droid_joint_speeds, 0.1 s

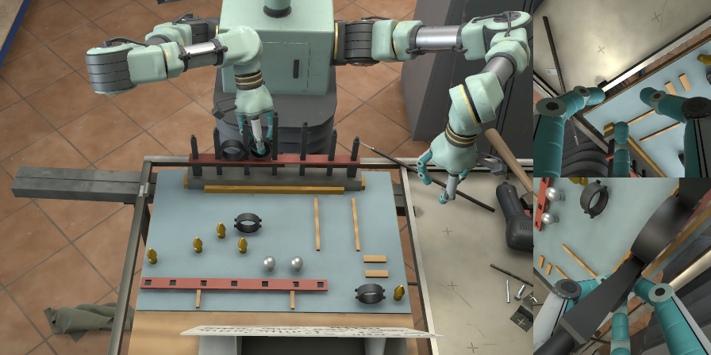R joints 117 21 -82 142 -118 101 87, 330 -26 153, 39 18 -90, -91 -6 -41, 0, tips 0 -11 144, 3 0 146, -7 1 146. L joints 137 52 -123 93 -102 116 -8, 469 360 199, 0 -1 -100, 100 -4 0, 46, tips 0 31 147, 27 -16 147, -26 -16 146. Torso joints 311. Base. Camera 1276 20 1186, -64 -2 -77, -4 100 0

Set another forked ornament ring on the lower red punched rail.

[-0.02, 0.00, -0.01, 0.04, -0.03, 0.00, 0.04, 0.78, 0.000, 0.000, 0.000, 0.000, 0.000, 0.000, 0.000, 0.000, 0.000, 0.00, 0.00, 0.00, 0.00, 0.00, 0.00, 0.00, 0.68, 0.000, 0.000, 0.000, 0.000, 0.000, 0.000, 0.000, 0.000, 0.000, 0.000, 0.000, 0.000, 0.00]
